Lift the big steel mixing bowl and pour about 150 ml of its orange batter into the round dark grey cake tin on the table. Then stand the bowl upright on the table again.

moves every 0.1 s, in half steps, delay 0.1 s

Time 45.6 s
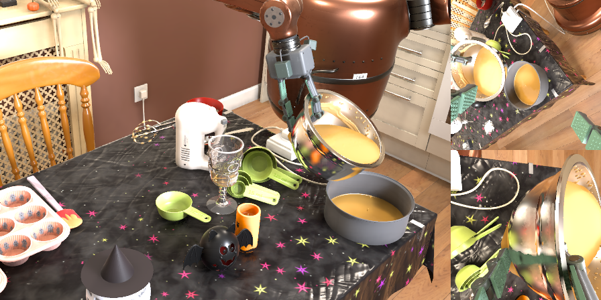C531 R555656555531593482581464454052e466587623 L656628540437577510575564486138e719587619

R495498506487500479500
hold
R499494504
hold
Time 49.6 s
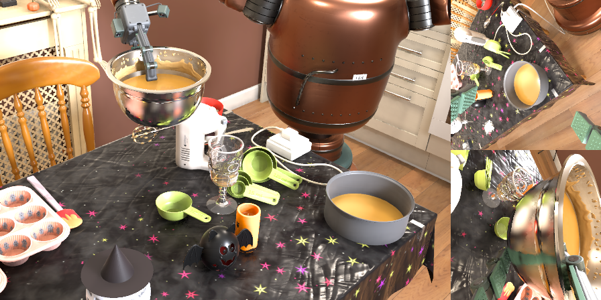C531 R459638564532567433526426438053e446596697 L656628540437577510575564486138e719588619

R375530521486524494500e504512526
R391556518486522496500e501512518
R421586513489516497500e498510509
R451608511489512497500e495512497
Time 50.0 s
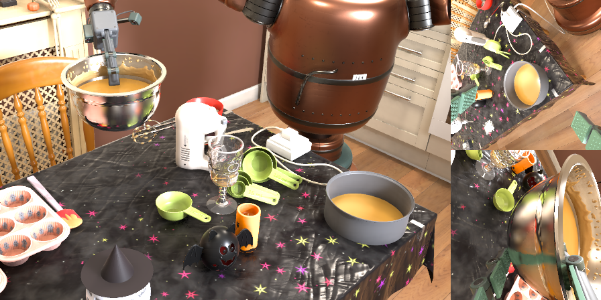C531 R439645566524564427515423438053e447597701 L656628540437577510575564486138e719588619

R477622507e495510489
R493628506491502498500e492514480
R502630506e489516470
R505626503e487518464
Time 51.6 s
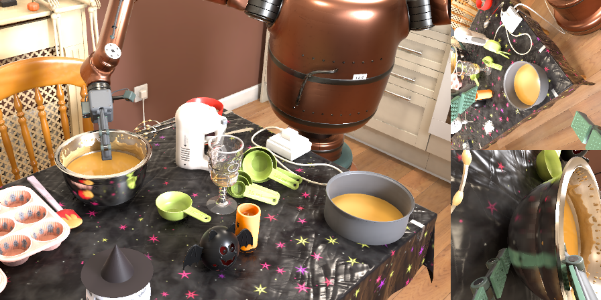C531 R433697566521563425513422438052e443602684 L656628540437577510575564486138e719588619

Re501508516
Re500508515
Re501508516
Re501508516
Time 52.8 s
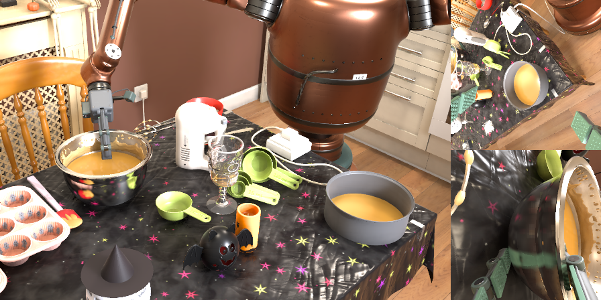C531 R433697567520563425513422439052e443602684 L656628540437577510575564486138e719588619

Re501508516
Re501508516
Re501508516
Re501508516
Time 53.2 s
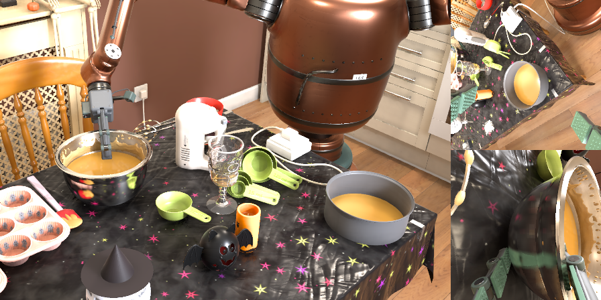C531 R433697567520563425513422439051e443602684 L656628540437577510575564486138e719588619

Re501508516
Re501508516
Re501508516
Re499512519
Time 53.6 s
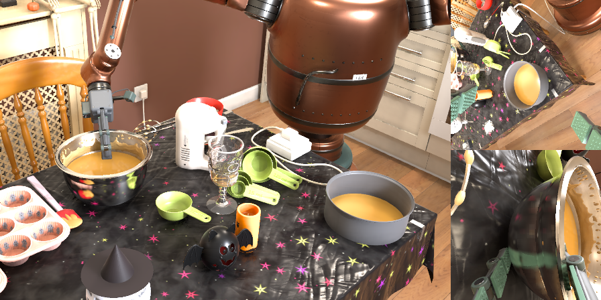C531 R433697567520563425513422439051e443602684 L656628540437577510575564486138e719588619

Re499512519
Re499512519
hold
hold
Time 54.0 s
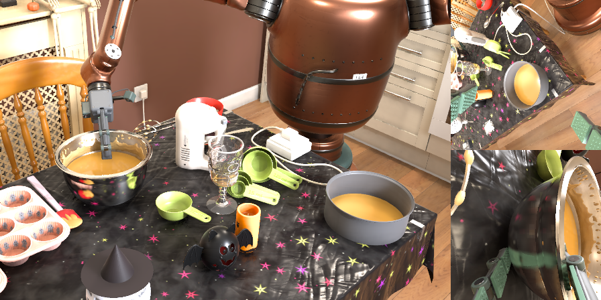C531 R433697567520563425513422439051e443602684 L656628540437577510575564486138e719588619

R504494501500498506524
R504490499
R506488498
R502488499
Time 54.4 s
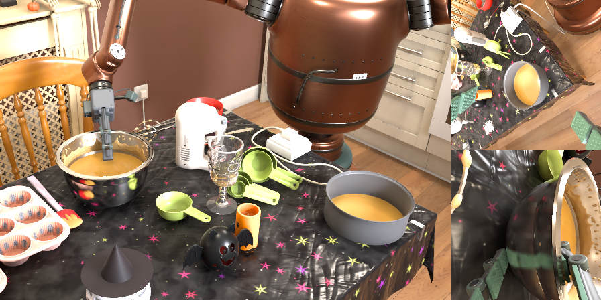C531 R434696566519564425516423438065e443601683 L656628540437577510575564486138e719588619

R501490498
R501490496
hold
R502494499
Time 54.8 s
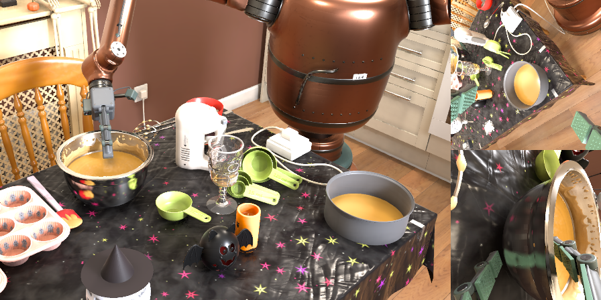C531 R434695566519563425516422439081e443601684 L656628540437577510575564486138e719588619

R500492508
R498482520
R493464533
R490448543
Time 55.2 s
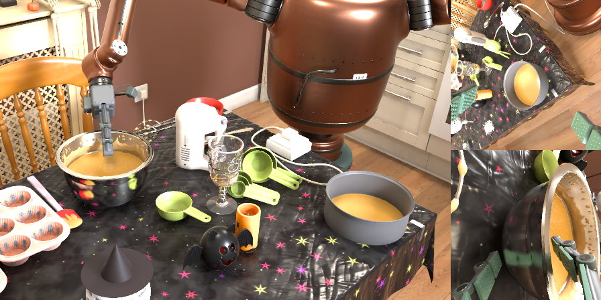C531 R434693567519563425516422439082e443601686 L656628540437577510575564486138e719588619

R487428548
R488414550
R489396541
R492386530
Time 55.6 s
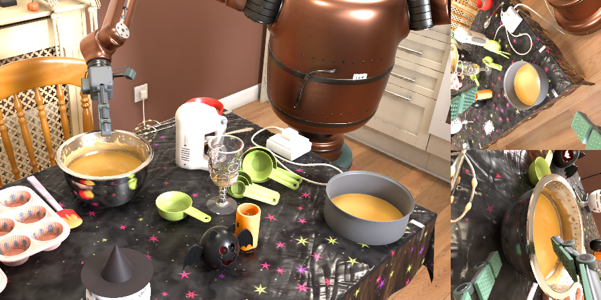C531 R432682575519563425516422439082e445599698 L656628540437577510575564486138e719588619

R498376513
R501372498
R507370481
R508372472e504488501
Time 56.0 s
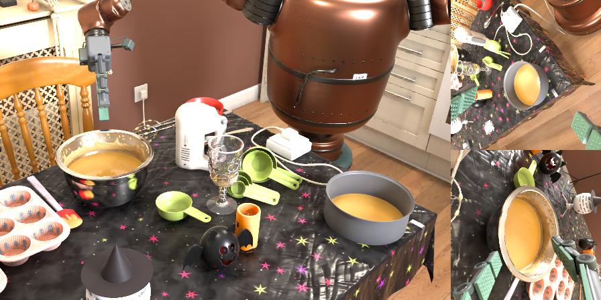C531 R431662577519563425516423439082e449596707 L656628540437577510575564486138e719588619

R507382469e500494492
R508396470
R506420477
R504444484
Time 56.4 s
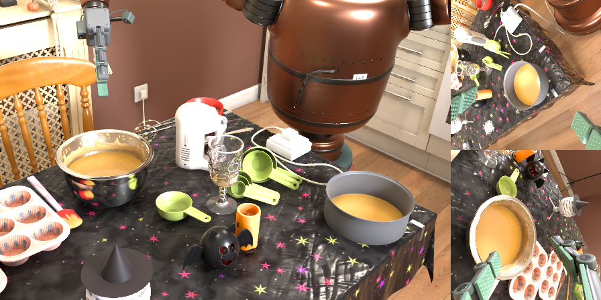C531 R433643572519563425516423439082e449594706 L656628540437577510575564486138e719588619

R502468491
hold
hold
hold
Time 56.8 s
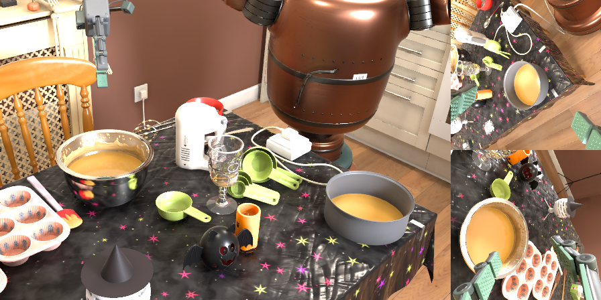C531 R433637570519563425516423439082e449593705 L656628540437577510575564486138e719588619

hold
hold
hold
R500502500
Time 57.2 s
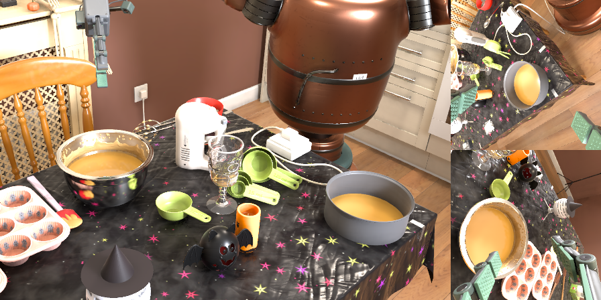C531 R433637570519563425516422439082e449593705 L656628540437577510575564486138e719588619

hold
hold
hold
hold
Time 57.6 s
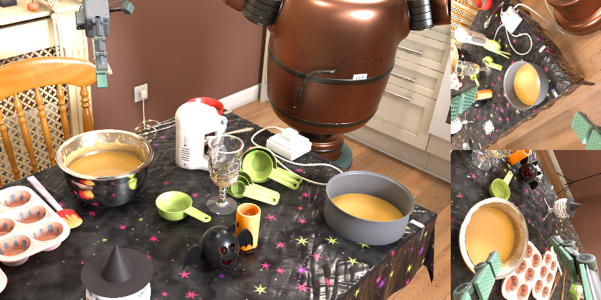C531 R433637570519563425516422439082e449593705 L656628540437577510575564486138e719588619

hold
hold
hold
hold
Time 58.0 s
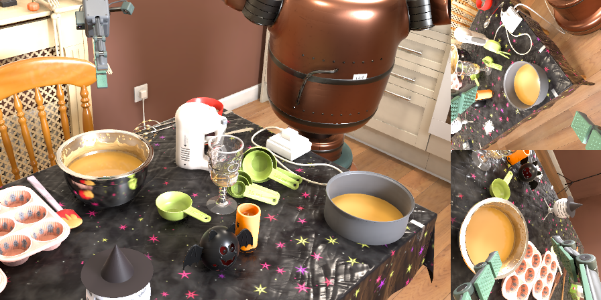C531 R433637570519563425516422439082e449593705 L656628540437577510575564486138e719588619

hold
hold
hold
hold
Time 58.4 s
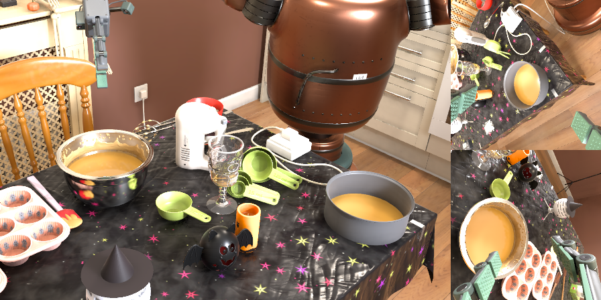C531 R433637570519563425516422439082e449593705 L656628540437577510575564486138e719588619

hold
hold
hold
hold
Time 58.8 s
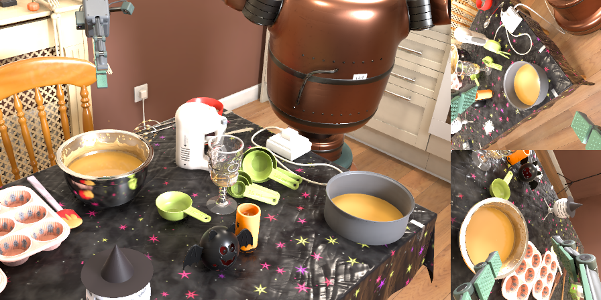C531 R433637570519563425516422439082e449593705 L656628540437577510575564486138e719588619

done
